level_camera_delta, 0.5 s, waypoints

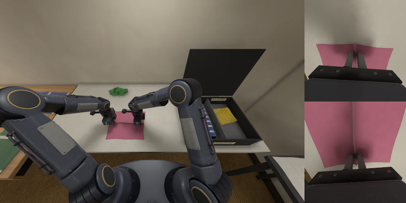R -93 672 372, 0 100 0, 1 0 100, 13. L -290 672 374, 0 100 0, 1 0 100, 14. Base. Head 0 49. Camera 686, 0 75 66, 100 0 0

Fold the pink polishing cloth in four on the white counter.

R500502499500500500490 L500502499500500500490 B500500500 E499500
